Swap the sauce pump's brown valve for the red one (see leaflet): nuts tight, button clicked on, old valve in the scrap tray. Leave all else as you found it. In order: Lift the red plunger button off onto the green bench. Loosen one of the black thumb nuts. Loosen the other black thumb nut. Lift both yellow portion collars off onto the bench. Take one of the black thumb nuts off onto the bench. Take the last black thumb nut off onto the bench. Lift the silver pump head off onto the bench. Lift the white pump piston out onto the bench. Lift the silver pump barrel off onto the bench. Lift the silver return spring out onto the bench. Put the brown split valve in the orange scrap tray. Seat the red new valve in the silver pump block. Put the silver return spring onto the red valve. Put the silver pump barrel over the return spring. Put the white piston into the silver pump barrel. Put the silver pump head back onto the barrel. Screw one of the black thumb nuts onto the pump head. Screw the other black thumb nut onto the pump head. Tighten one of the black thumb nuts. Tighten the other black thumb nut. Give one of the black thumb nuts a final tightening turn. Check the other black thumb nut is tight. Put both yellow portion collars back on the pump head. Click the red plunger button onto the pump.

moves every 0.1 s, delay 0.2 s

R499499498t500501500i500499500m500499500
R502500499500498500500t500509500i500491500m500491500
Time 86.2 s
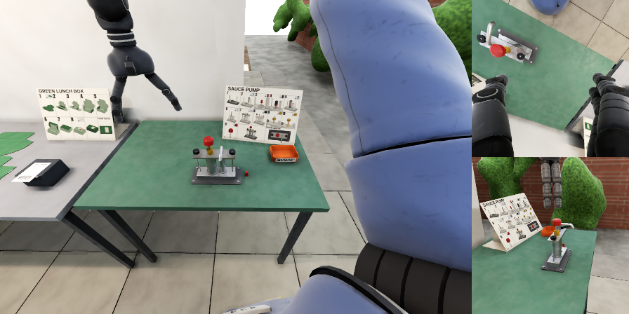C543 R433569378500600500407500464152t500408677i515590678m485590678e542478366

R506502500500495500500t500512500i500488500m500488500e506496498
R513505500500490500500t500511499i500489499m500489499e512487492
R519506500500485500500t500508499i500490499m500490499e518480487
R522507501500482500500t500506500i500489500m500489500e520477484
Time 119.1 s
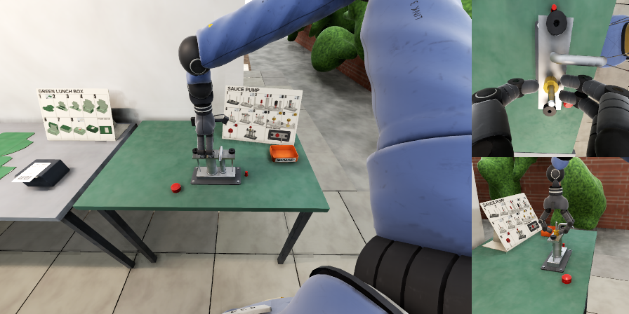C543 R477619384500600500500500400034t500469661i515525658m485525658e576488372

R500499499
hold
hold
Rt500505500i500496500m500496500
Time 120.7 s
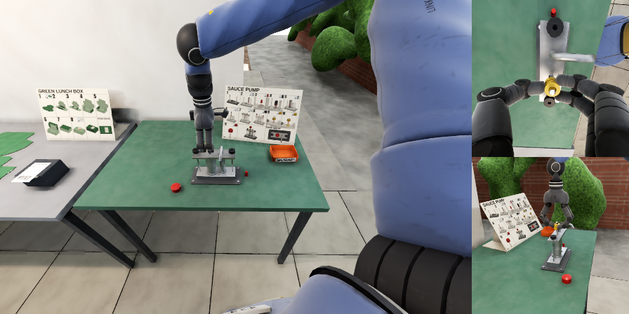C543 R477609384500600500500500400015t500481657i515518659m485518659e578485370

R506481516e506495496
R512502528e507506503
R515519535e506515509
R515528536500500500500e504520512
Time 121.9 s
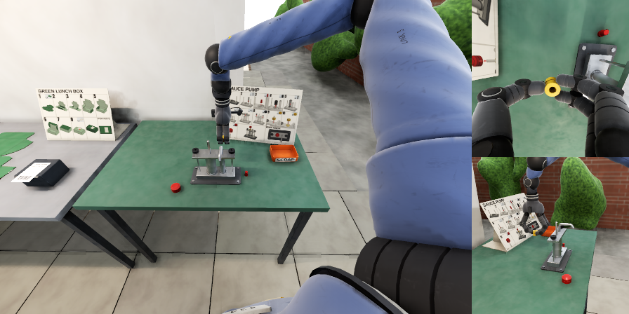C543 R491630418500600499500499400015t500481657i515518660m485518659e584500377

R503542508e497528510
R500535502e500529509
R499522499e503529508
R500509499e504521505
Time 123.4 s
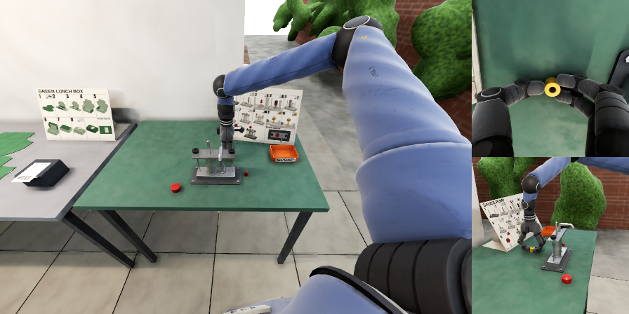C543 R494655424500600500500500400017t500480658i515519660m485519659e585524385

Rt500493500i500507500m500507500
Rt500495501i500504500
hold
hold
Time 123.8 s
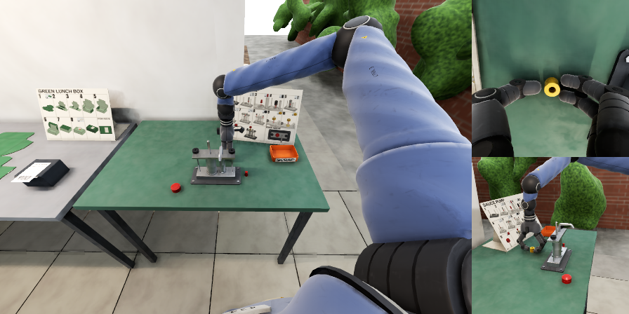C543 R494655424500600500500500400033t500472657i515527660m485527659e585524385

hold
hold
R499489499t500499500i500501500
R500479498
R500466496
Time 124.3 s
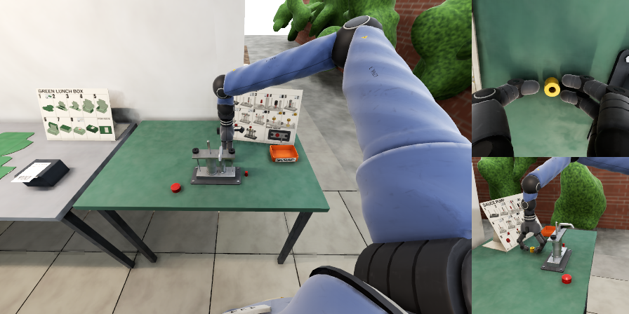C543 R494654424500600500499500400036t500470658i515528660m485529660e585524385

R501456493e506478492
R501451488e508475490
R502452482499501500500e510478490
R503454476499502500500e512479489
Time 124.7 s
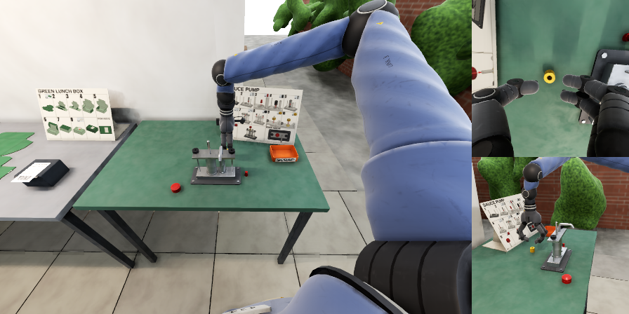C543 R494638422500600501499501400038t500469658i515529660m485529660e588517382

R504457472e513479488
R504461468499502499500
R504464465499502499500
R505468461499502499500
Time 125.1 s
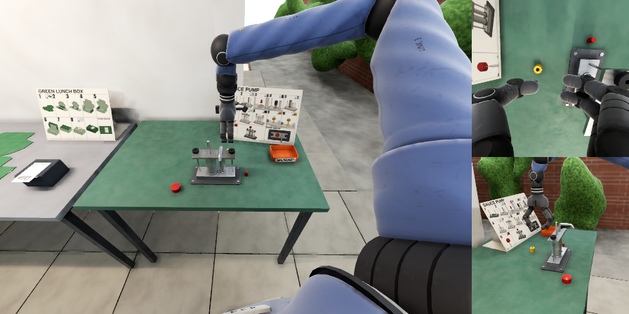C543 R496619412499600501497501400038t500469658i515529660m485529660e595506377

R505472459499503499500e515483487
R505481457499503499500e510475484
R505491458499502499500e507475484
R504509470e504491493
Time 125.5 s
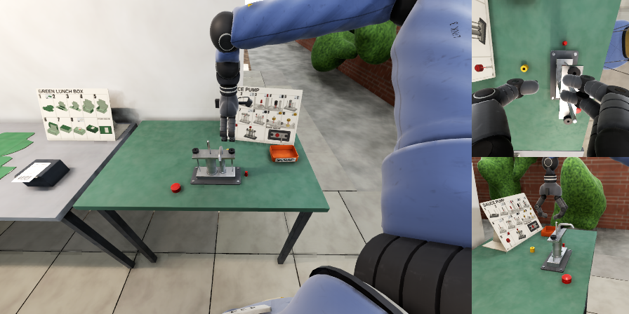C543 R498606395499600501493501400038t500469658i515529660m485529660e601498371

R502524484499501500500e501508504
R500531494e499517510
R500530498e498519511
R500519498e500513507
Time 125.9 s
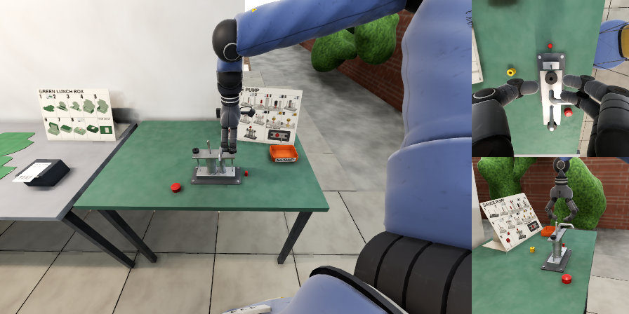C543 R500612385500600501491501400038t500469658i515529660m485529660e603493368

R499507497
R499500498
hold
hold
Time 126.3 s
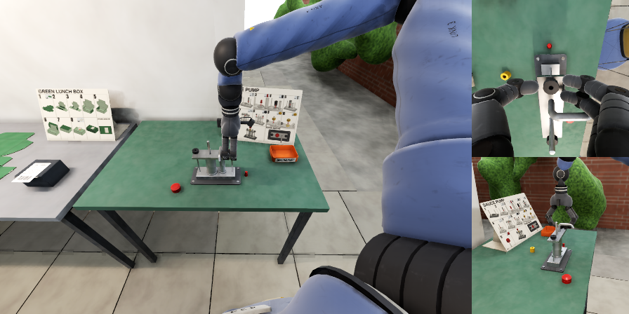C543 R500620384500600500491500400038t500469658i515529660m485529660e601497371

Rt500505500i500496500m500496500
Rt500513500i500488500m500489500
Rm500489500
Rt500505500i500494500m500494500
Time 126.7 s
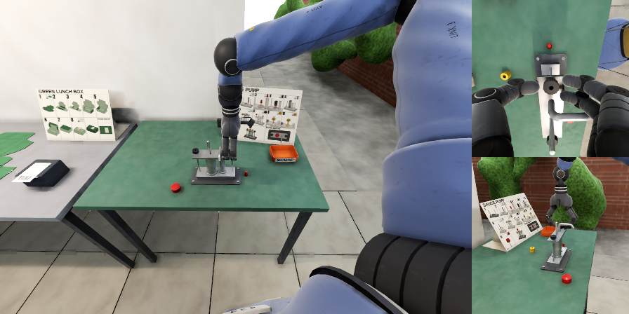C543 R500620384500600500491500400033t500472658i515527660m485527660e602498371

Rt500498498i500501499m500501499
Rt500502496i500498497m500499498
Rt500508494i500494496m500495496
Rm500494497
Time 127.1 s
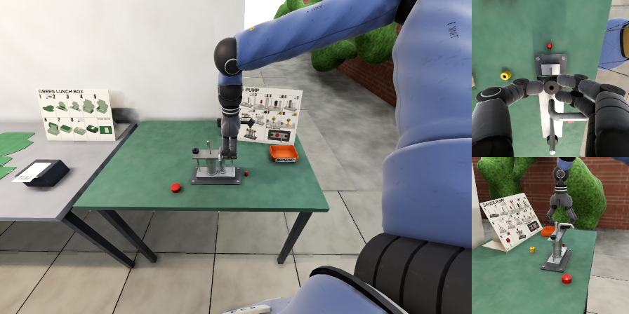C543 R500620384500600500491500400020t500477658i515520659m485520659e602498371

R499499498500497500500t500510496i500491497m500491497
R499498498500480500500t500510497i500491497m500492498
R499498498500463500500e498496498
R499498498500455500500t500511496i500491497m500492497
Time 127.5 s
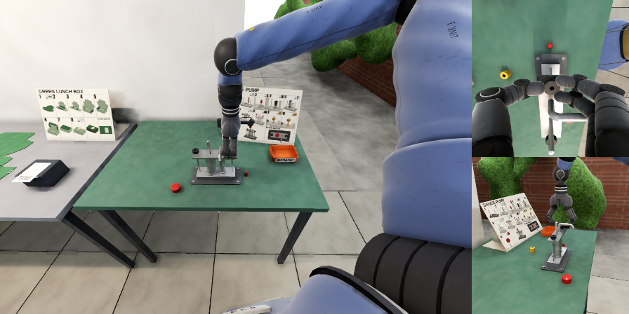C543 R500620384500600500497500400015t500480656i515518658m485517658e602498371

R499498498500454500500i500490496m500491496e498495498
R499498498500463500500t500511495
R499495498500483500500
R499494499500496500500
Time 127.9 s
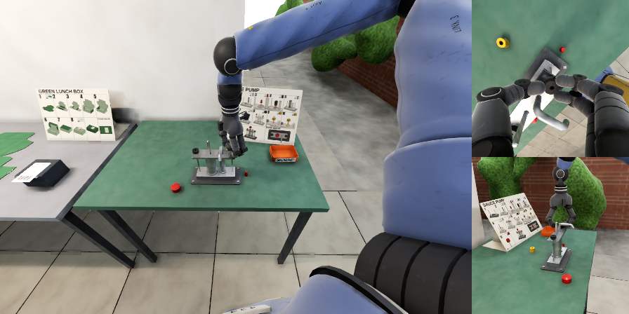C543 R500619384500600500560500420014t500481657i515518659m485517659e600495370

Rt500510495i500491496m500492496
Rt500507497i500493497m500494497
hold
hold
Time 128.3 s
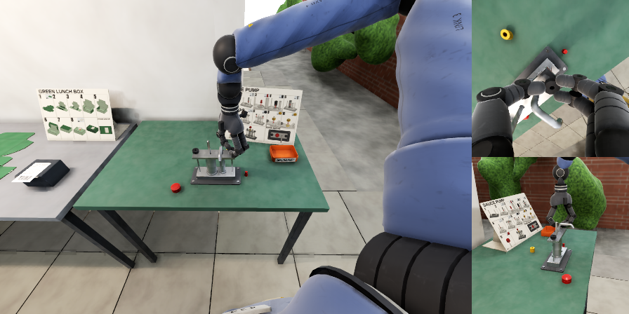C543 R499618384500600500567500426014t500481657i515518659m485517659e600494369

R500489499
R498480500501501500500
R491474509501505500500
R483474520500509500500e485489499
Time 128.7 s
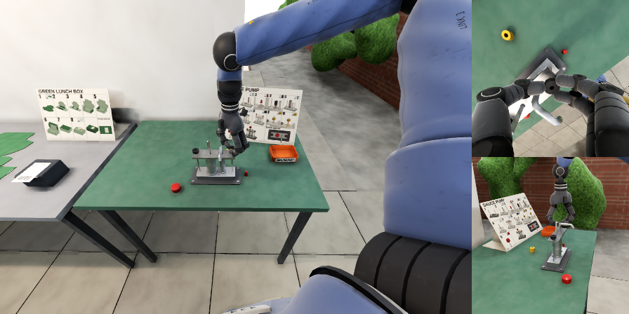C543 R500615384500600500567500425015t500480657i515518659m485517659e601493369

R475485531499513500500e474495506
R470500537500516499500e467505513
R470513539501517499500t500508496m500493497e465513517
R471519538501516500500t500510496i500491497m500492497e466517518
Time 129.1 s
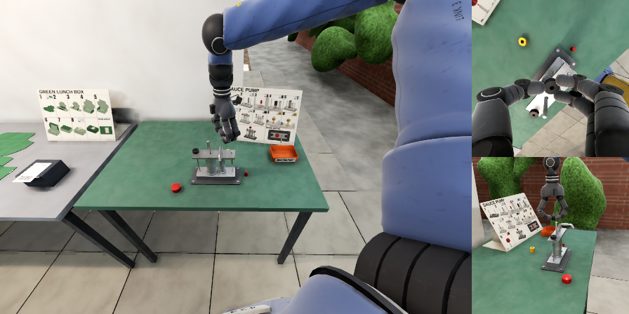C543 R491608395500600499554499416015t500480657i515518659m485517659e594489369

R473522536501516501500t500511495i500490496m500491496e467521518
R473525535501516501500t500511494e467524518
R474529533501514500500m500490495
R475532532502514500500
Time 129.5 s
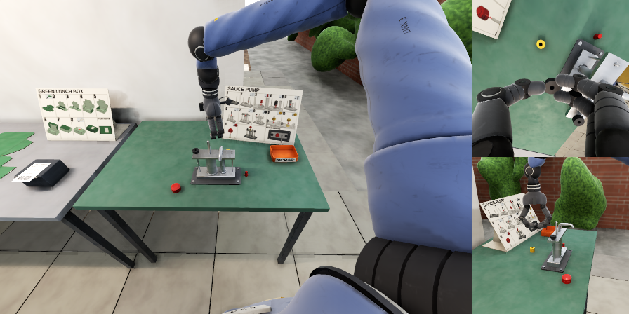C543 R479617412500600499531499405014t500481658i515518659m485517659e578495376

R476535529502513501500
R478537527502512501500
R482540523502510500500e472532512
R485543518501508500500e477532510
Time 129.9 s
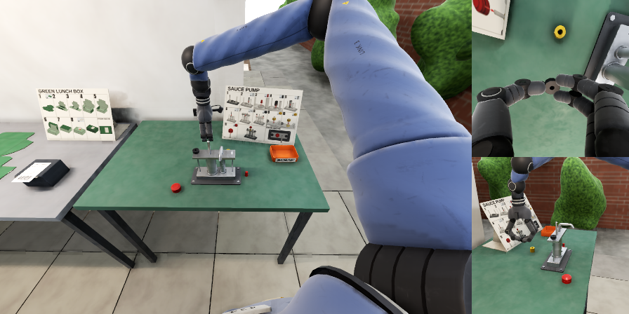C543 R468632427500600499511499401014t500481657i515518659m485517659e563507382

R490542510501505501500e484531509
R497537504
R499523500
R500511498
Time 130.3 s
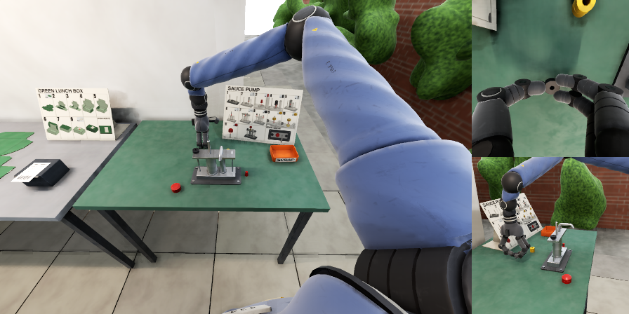C543 R463650434500600498500498400014t500481657i515518659m485517659e552519387

R500503498501501500500t500509496i500491496m500491495
Rt500507497i500493497m500493496
hold
hold
